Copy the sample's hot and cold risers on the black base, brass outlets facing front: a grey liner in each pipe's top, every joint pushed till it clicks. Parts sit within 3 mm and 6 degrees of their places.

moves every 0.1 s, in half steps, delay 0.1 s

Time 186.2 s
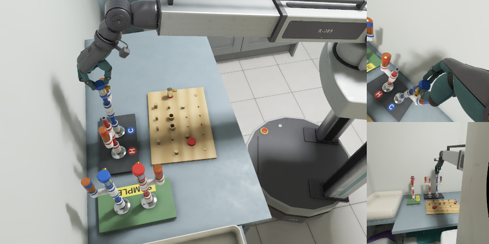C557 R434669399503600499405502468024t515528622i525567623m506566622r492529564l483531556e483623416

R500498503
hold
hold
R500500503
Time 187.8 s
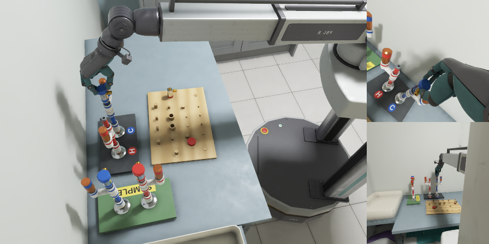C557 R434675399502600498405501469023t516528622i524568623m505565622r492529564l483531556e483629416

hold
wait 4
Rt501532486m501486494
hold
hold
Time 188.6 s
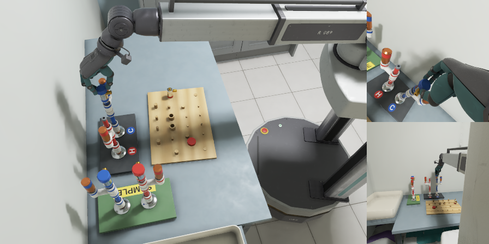C557 R434675399502600498405501469023t516528622i524568623m506566622r492529564l483531556e483629416

R500516503502494499500
R500516503502482499500
R500516503500478497500
R500516503499486498500
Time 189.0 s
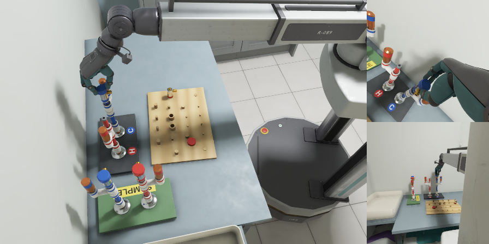C557 R434675400502600499408501461023t515528622i524568623m506566622r492529564l483531556e481629418

hold
hold
hold
hold
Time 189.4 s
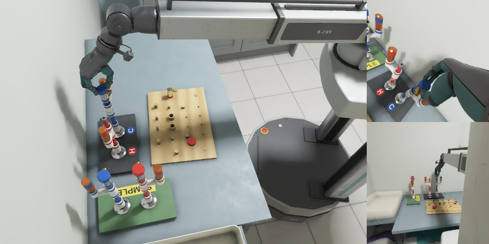C557 R434675399502600498409501458023t515529622i524567623m506566622r492529564l483531556e481629418

R498516501502506499500
R498516501502518499500
R500516503500522497500
R500516503500514497500
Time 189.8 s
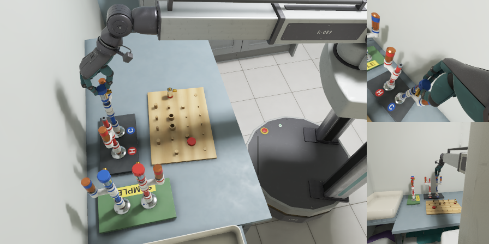C557 R434675399502600498406501466023t512529621i524567623m507567622r492529564l483531556e482629416

Rt507531486m499483493
hold
hold
hold
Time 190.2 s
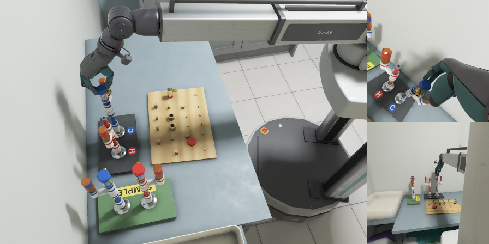C557 R434675399502600498405501469023t513529621i524567623m506567622r492529564l483531556e483629416

hold
R500516503502504499500
R500516503502514499500
R500516503502516499500t508532486
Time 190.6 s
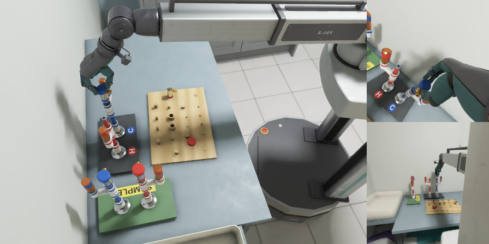C557 R434675399502600498404501471023t513529621i524567623m506567622r492529564l483531556e483629415

R500516503499510498500
hold
R498516504
R498516504502500499500
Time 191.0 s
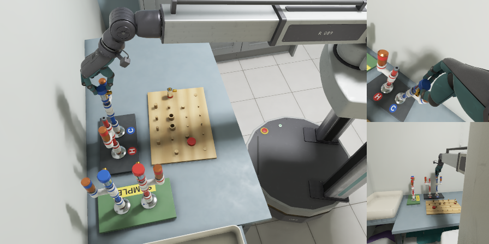C557 R434675399502600497403501477023t515528622i524567623m506566622r492529564l483531556e484629414

hold
hold
R498516501502496499500i497480494m499485494
R498516501502484499500
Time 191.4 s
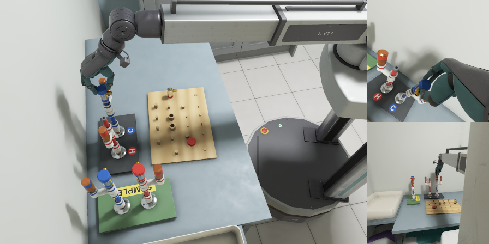C557 R434675399502600498403501477023t516528622i524567623m506566622r492529564l483531556e484629414

R498516504500480497500
R498516504499488498500
hold
Rt502532486m500487495
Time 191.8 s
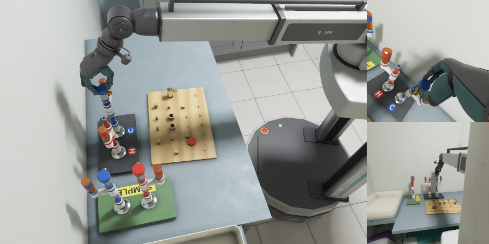C557 R434675399502600498405501468023t518528622i525567623m505565622r492529564l483531556e483629416

hold
hold
R500516503502494499500
R500516503502486499500
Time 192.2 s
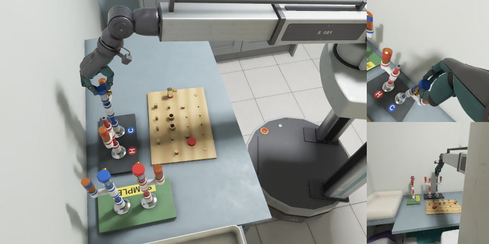C557 R434675399502600498405501467023t517528622i525567623m506565622r492529564l483531556e482629417

R500516503500482497500
Rt501532486
hold
hold
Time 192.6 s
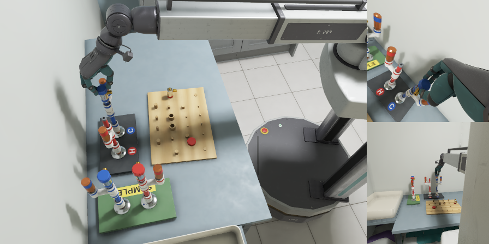C557 R434675399502600498409501459023t517528622i525567623m506565622r492529564l483531556e481629418

hold
hold
hold
R498520501
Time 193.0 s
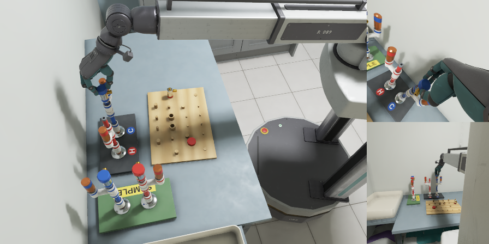C557 R434675399502600498409501459023t516528622i525567623m506565622r492529564l483531556e481629418

R498524501
Rt504533485i497483496m500485494
R500524503
hold
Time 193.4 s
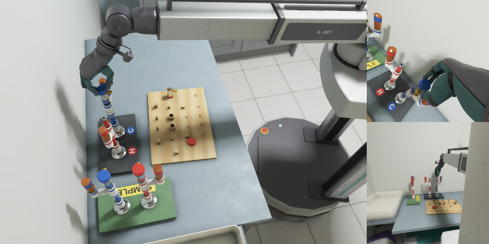C557 R434675399502600498409501459023t516528622i525568623m506565622r492529564l483531556e481629418

R500524503
hold
R500526503
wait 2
R498512501t501519493i498490498m500491497r500500499
R498500501t500502500i500499500m500499500r500500499l501500500
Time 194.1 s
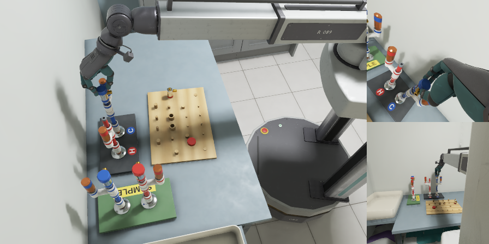C557 R434675399502600498409501459024t516528622i524568623m506566622r492529564l483531556e481629418

R498500501t500499500i500501500m500501500r499500500l499500500
R500500503500500500500r499500500l499500500
Rt500500499i500501500r500500499l500500501
R501498502i500501500m500501500r501500500l501500500
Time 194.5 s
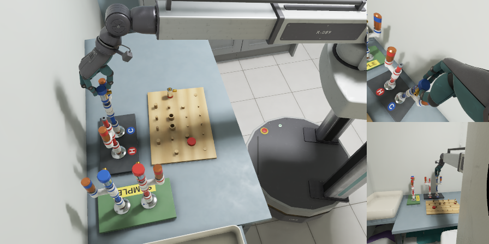C557 R434675399502600498409502459028t516526622i525570623m506567623r491528564l482531556e481629418

R502482503t500497500i500504500m500504500
R508466501t499492500i499506500m500510500r500500503l501500505
R538460496i499506499m500509500r499501509l500500509
R568468490500498500500t499496500m500504500l500501510
